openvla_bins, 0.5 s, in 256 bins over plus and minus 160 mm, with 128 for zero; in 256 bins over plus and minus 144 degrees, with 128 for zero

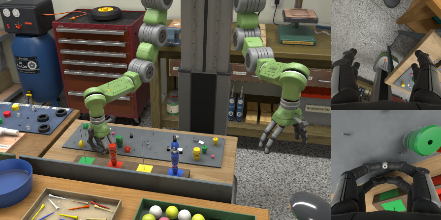R -267 174 1464, 3 87 50, 81 28 -52, 8, tips 18 -13 131, 18 11 131, -18 7 130, -18 -7 130. L 410 116 1203, 3 87 50, -95 18 -26, 126, tips 18 74 147, 18 -74 147, -18 -74 147, -18 74 147. Base. Camera 871, -2 -87 -50

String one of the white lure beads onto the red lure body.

129 102 108 128 128 128 0 128 130 127 128 126 126 128 126 127 128 130 127 128 128 128 128 128 128 255 128 128 128 128 128 128 128 128 128 128 128 128 128 128 128
